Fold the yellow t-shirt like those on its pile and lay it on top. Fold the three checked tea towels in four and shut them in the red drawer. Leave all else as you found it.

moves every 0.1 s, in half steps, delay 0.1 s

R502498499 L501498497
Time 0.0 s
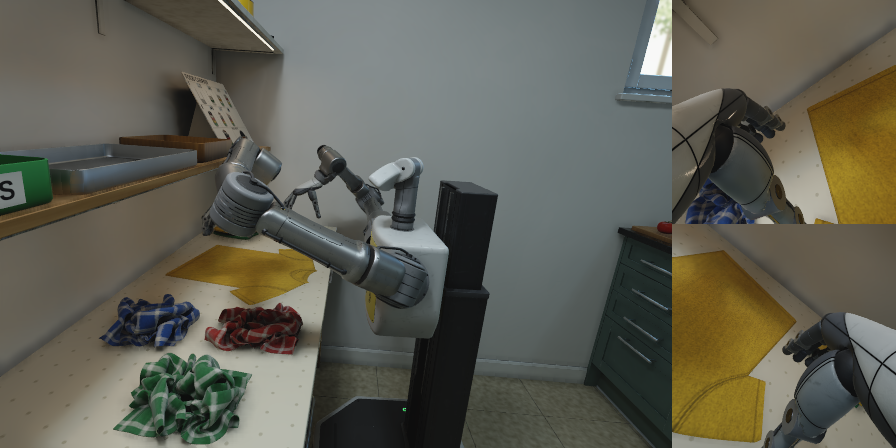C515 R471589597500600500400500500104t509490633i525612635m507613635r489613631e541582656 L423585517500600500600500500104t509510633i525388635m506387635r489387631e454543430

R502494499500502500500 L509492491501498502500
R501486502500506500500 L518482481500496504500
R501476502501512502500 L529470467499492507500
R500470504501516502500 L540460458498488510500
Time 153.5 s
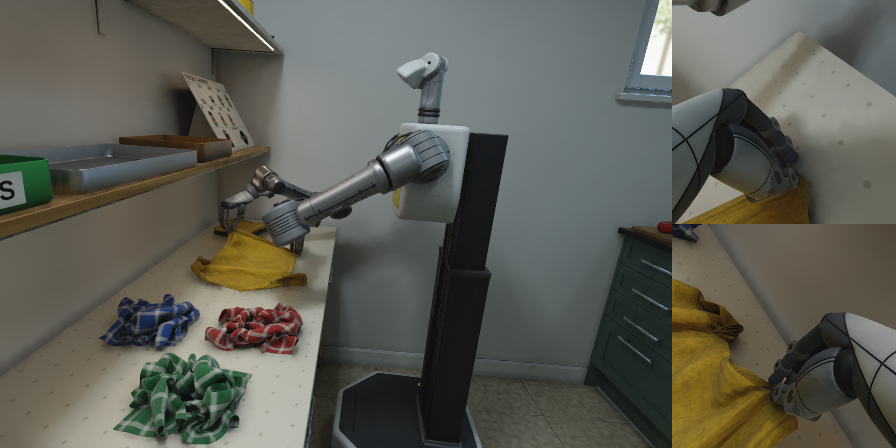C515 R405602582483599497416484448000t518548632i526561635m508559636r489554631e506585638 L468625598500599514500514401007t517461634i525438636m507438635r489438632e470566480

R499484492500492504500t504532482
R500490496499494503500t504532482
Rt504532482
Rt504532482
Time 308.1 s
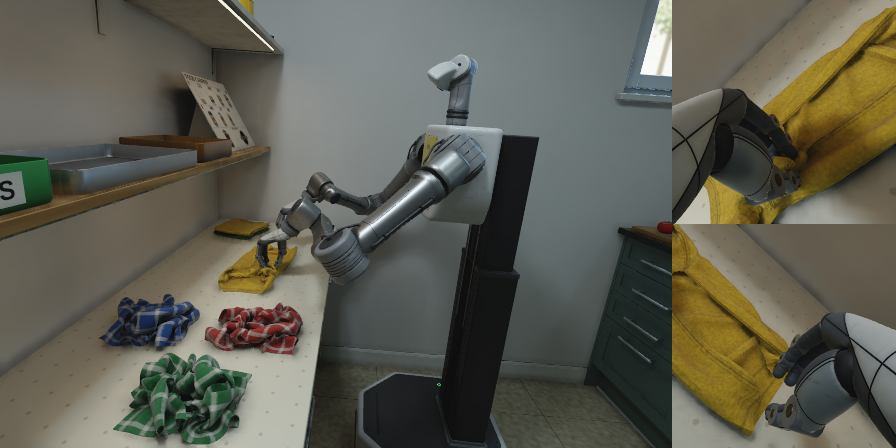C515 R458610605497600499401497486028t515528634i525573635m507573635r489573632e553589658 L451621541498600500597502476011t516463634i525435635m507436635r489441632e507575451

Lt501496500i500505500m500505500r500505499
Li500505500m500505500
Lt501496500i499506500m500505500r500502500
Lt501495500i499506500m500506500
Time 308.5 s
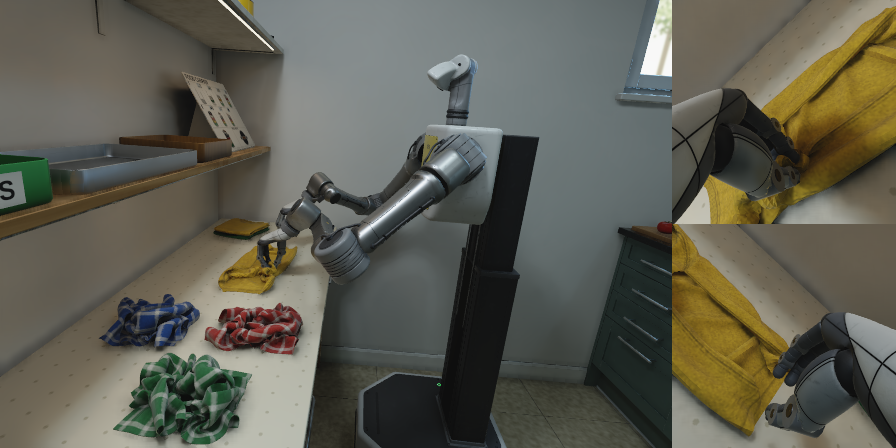C515 R458610605497600499401497486028t515528634i525573635m507573635r489573632e553589658 L451621541498600500597502476001t517459634i525441636m507442636r489448631e507575451

Lt501494500i499507499m500506500
hold
Lt502481493i498511496m499507496
Lt504466485i495519492m499512493
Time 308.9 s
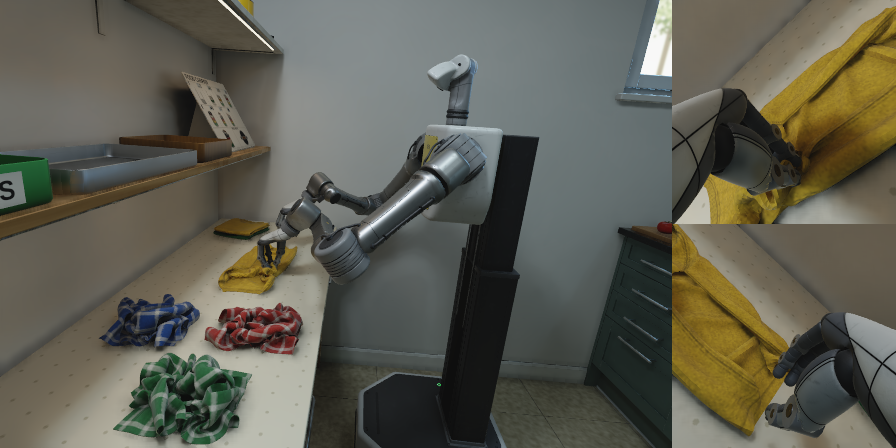C515 R458610605497600499401497486028t515528634i525573635m507573635r489573632e553589658 L451621541498600500597502476000t517460636i525445636m507445638r489449631e507575451

Lt506456477i493525488m498515491
Lt506456477
Lt506456477
Lt506456477
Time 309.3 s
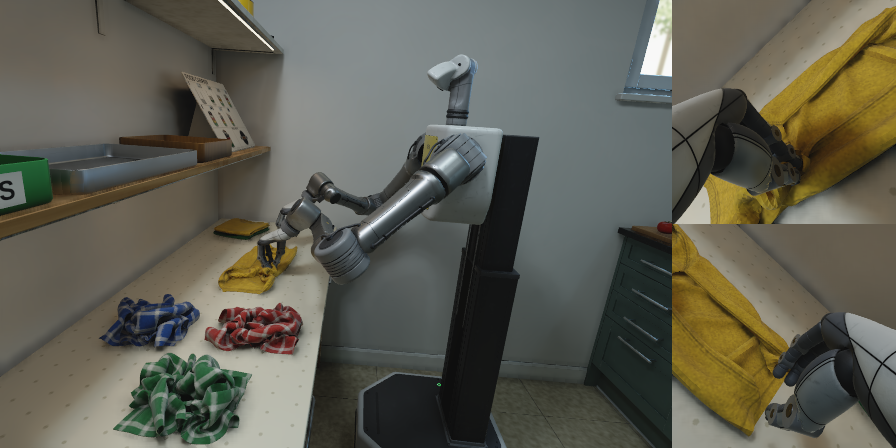C515 R458610605497600499401497486028t515528634i525573635m507573635r489573632e553589658 L451621541498600500597502476000t517459636i525446636m509446637r489449631e507575451

Lt506456477
Lt506456477
Lt506456477
Lt506456477
Lt506456477
Lt506456477
Lt506456477
Lt506456477
Lt506456477
Lt506456477
Lt506456477
Lt506456477
Lt506456477
Lt506456477
Lt506456477
Lt506456477
Lt506457477
L502496499t506457477
L499490498t506457477
L495482498t506457477
L488476499t506457477
L485474500501502502500t506457477
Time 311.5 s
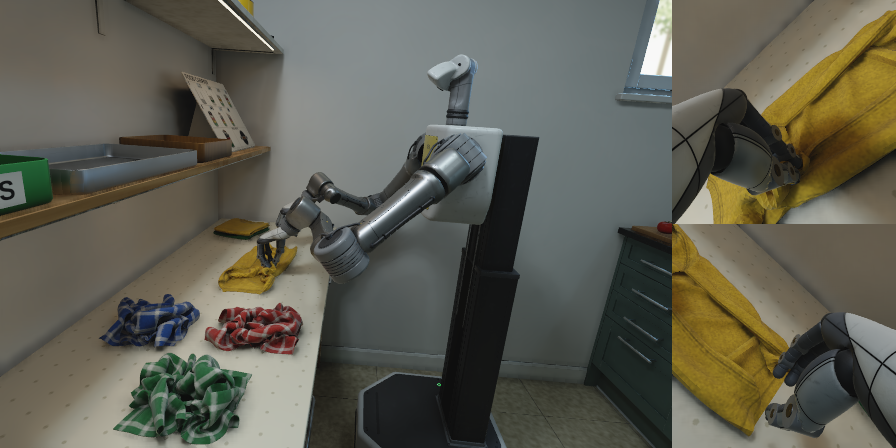C515 R458610605497600499401497486028t515528634i525573635m507573635r489573632e553589658 L451619541498600500597502476000t517458636i526446636m509445637r489449631e506574451

L480480500t506457477
L478490499t506457477
L475496498t506457477
L471498498501500502500t506457477
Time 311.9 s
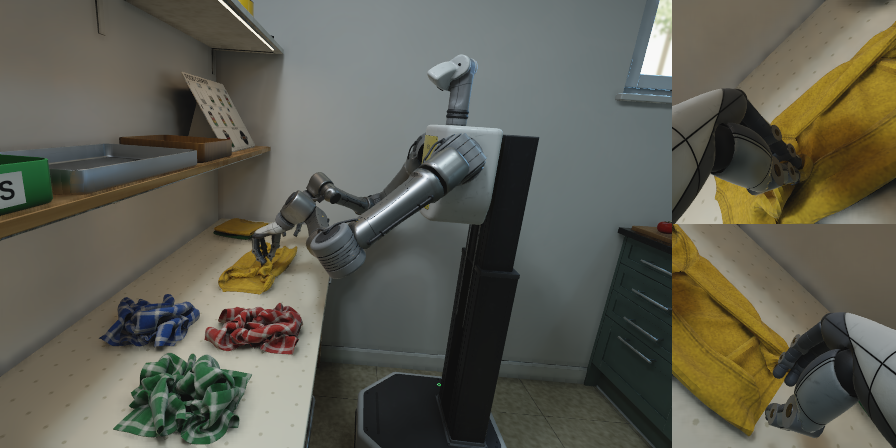C515 R458610605497600499401497486028t515528634i525573635m507573635r489573632e553589658 L446615541498600501597502475000t517458635i526446636m509445637r489449631e504571451

L471498498t506457477
L474498496t506457477
L480500496t506457477
L488500497t506457477
